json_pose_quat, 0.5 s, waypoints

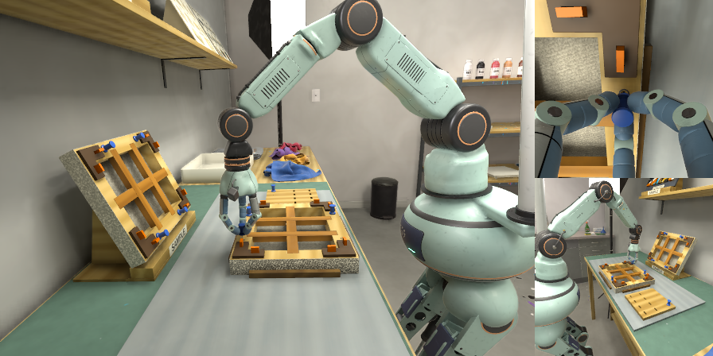R 526 132 83, 0 0 -100, 87 -50 0, 9, tips 0 -13 147, 11 6 146, -10 6 147. Base. Camera 418 848 398, 5 -97 -26, -100 -5 -4
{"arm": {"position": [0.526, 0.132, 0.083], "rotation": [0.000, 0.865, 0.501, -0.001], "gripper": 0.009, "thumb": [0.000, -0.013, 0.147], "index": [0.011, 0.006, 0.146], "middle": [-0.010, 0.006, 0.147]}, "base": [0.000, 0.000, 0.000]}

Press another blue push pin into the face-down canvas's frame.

{"arm": {"position": [0.526, 0.131, 0.072], "gripper": 0.000, "thumb": [0.000, -0.011, 0.145], "index": [0.008, 0.004, 0.145], "middle": [-0.007, 0.004, 0.146]}}
